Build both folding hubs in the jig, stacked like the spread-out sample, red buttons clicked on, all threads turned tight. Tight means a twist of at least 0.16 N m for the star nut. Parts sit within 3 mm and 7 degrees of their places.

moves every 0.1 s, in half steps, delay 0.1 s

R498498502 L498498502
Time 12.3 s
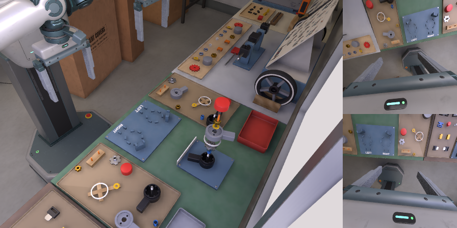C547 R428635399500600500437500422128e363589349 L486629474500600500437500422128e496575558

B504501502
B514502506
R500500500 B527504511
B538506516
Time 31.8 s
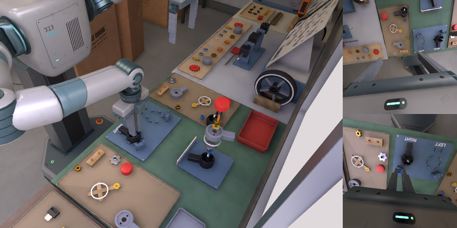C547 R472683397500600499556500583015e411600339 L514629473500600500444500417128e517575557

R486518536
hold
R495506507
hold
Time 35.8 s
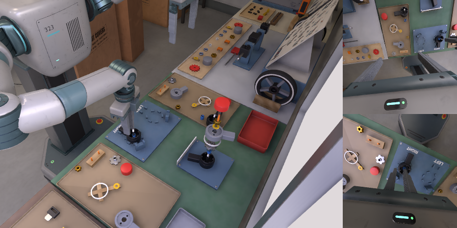C547 R466688399500600500526500596023e411604338 L515629473500600500444500417128e517575557

R444500411500370500500
R447510416500374500500
R455532429500394500500
R467550446500418500500e451536477
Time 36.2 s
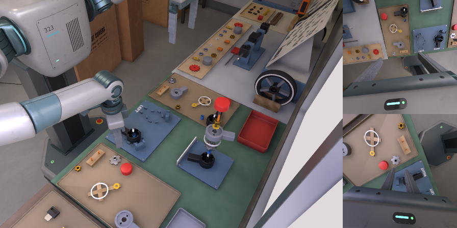C547 R456689384500600500454500589034e393607329 L514629473500600500444500417128e516575557

R479562466500448500500e476536488
R489558482
R493544493
R496526499
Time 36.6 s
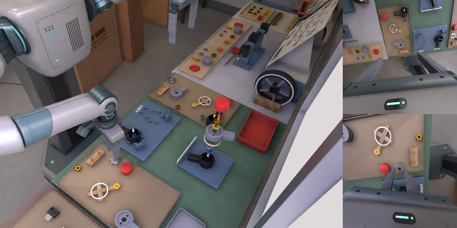C547 R454698380500600500435500576034e389612328 L514629473500600500444500417128e517575557

hold
hold
hold
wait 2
R500504500498500500492
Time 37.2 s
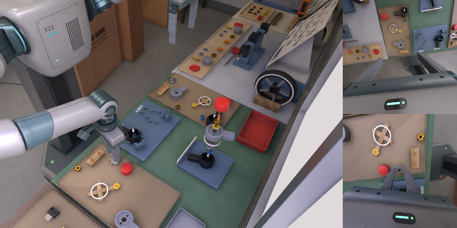C547 R454700380500600500435500576034e389613328 L514629473500600500444500417128e517575557

R500512498
R500522500
R500530500500500500500
R498526500
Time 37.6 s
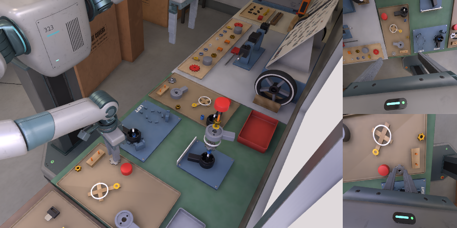C547 R454701379500600499435500576026e390614328 L514629473500600500444500417128e517575557

R498520502
hold
hold
hold
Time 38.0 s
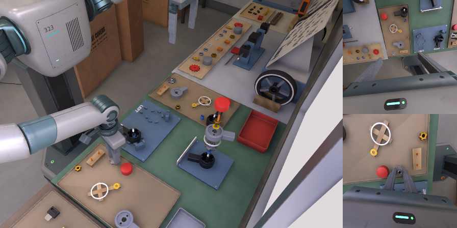C547 R454705379500600500435500576026e390616328 L514629473500600500444500417128e517575557

R500498500500500500483
hold
R498498500
hold
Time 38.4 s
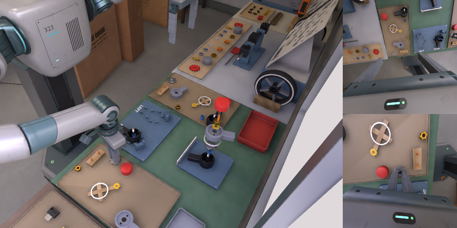C547 R454705379500600500435500576014e391616328 L514629473500600500444500417128e517575557

hold
R498498502500500500494
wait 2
R500484500
R500466500
R500426502
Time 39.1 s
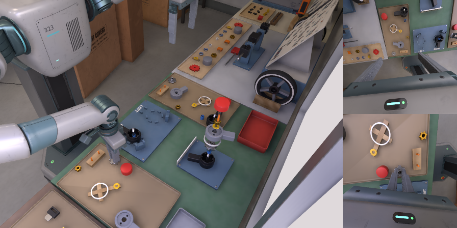C547 R454705379499600500435500576014e391616328 L514629473500600500444500417128e517575557

R501396506e495440503
R510386524500496500500e514432513
R524398547500494500500e541436523
R541432578500492500500
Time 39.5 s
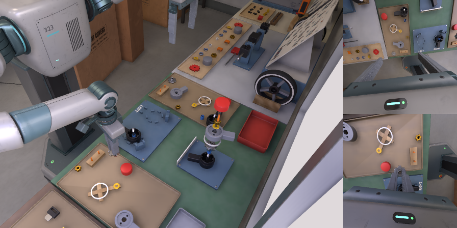C547 R455690381500600500434500575014e390608328 L514629473500600500444500417128e517575557

R558462601500490500500
R562488610500490500500
R557502605500490500500
R545512583
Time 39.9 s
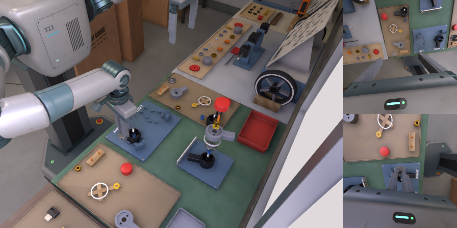C547 R464684395499600499431500572014e403603335 L515629473500600500444500417128e517575557

R531516558500494498500e561508537
R515516533
R506512515
R501506506
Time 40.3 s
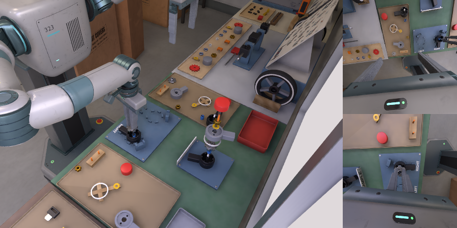C547 R469687405500600499428500570014e415604341 L515629473500600500444500417128e517575557

hold
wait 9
R496500499
hold
R496508499
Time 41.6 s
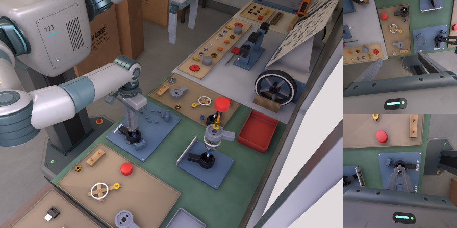C547 R469687405500600500428500570014e416604341 L514629473500600500444500417128e517575557

R498514500
R498526500
R498536500
R496544499
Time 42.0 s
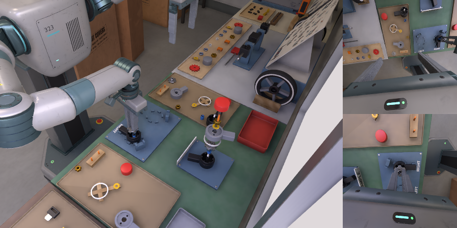C547 R469690405500600500428500570014e416605341 L514629473500600500444500417128e517575557

R496544499
R498534500
R498522500
hold
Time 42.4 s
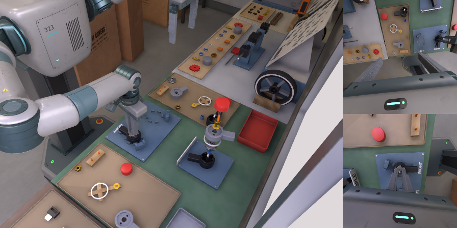C547 R469697405500600500428500570014e416610341 L515629473500600500444500417128e517575557

hold
hold
hold
R498500500500500500510
R498498500500500500507
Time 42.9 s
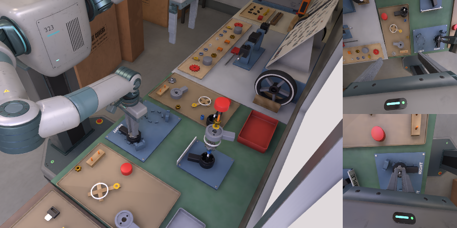C547 R469698405500600500428500570014e417611341 L514629473500600500444500417128e517575557

hold
hold
R498492502
R496482501
R496464499
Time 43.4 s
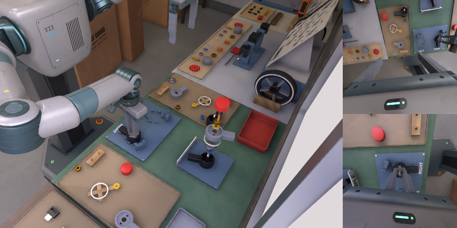C547 R469697405500600500428500570021e417611341 L514629473500600500444500417128e517575557

R495446495
R490442478500498500500e474462487
R478454452500492500500
R464472415500486500500
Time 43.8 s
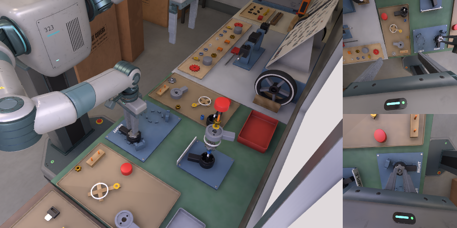C547 R469691404500600500428500569021e415607341 L515629473500600500444500417128e517575557

R448486379500478500500
R438494353500474500500
R430498340500472500500e351510436
R428498338500472500540e351510446
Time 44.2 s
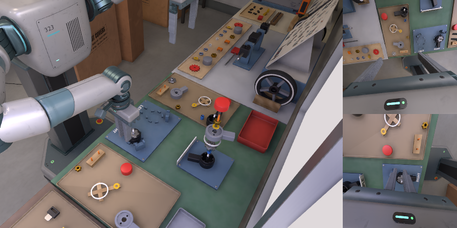C547 R463688389500600500422500562021e400606333 L515629473500600500444500417128e517575557

R430498338500472500540e357512457
R434502349500474502540e374514468
R442512364498476502522
R451528392498480502500
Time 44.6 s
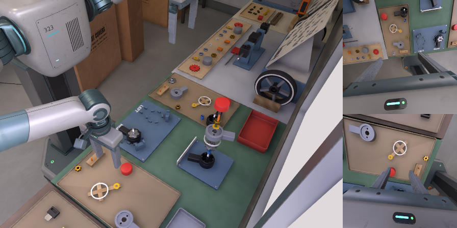C547 R452688363501600501413500550066e377607325 L514629473500600500444500417128e517575557

R466548425498486500500
R479560456
R490562478
R495550491
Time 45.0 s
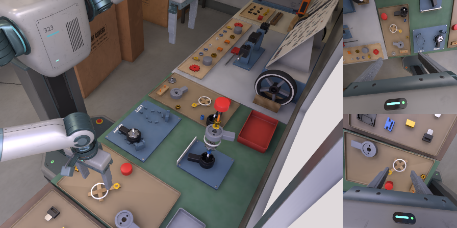C547 R446694349500600500409500542079e366612323 L514629473500600500444500417128e517575557

R498534498
R498518500
hold
R498502502
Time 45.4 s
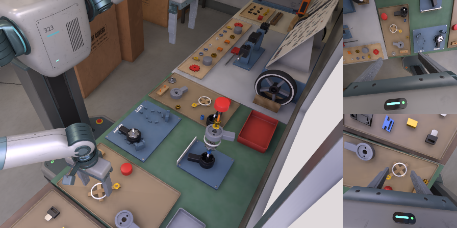C547 R445701348500600500409500541079e366615323 L514629473500600500444500417128e517575557

hold
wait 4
R500498502
R501498504
hold
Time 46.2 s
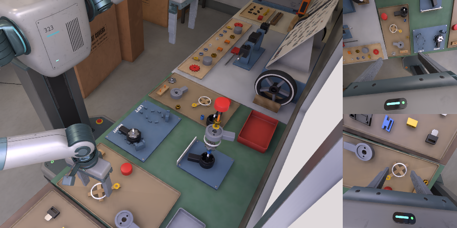C547 R445701348500600500409500541079e365615323 L514629473500600500444500417128e517575557

hold
hold
hold
R500504500500500500492
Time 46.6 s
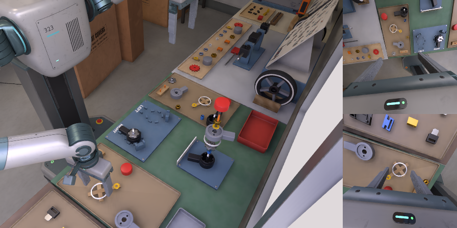C547 R445701348500600500409500542079e366615323 L514629473500600500444500417128e517575557

R502512500
R502522500
R500528502
R498526502
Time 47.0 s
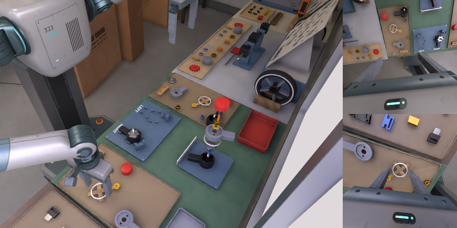C547 R446703348500600500409500541071e366616323 L514629473500600500444500417128e517575557

R498518500
R500510500
hold
hold
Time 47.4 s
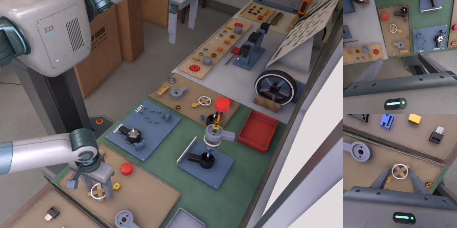C547 R446706348500600500409500542071e367618323 L514629473500600500444500417128e517575557

hold
R498498502500500500484
hold
hold
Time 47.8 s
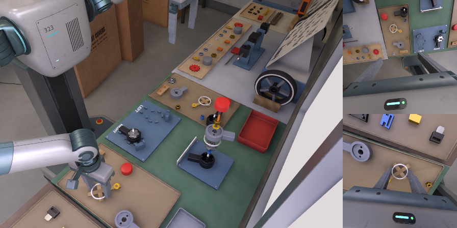C547 R446707348500600500409500542058e367618323 L514629473500600500444500417128e517575557

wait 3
R500484502
R500466502e500480500
R501430504e502462502
R502402511
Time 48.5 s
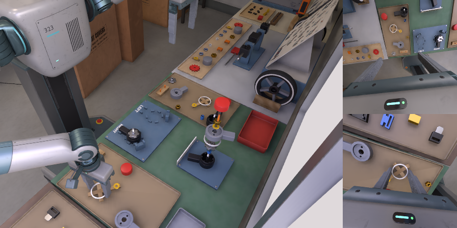C547 R446705348500600500409500541058e367617323 L514629473500600500444500417128e517575557

R512400535
R525416567
R540448608
R555472641e616476524
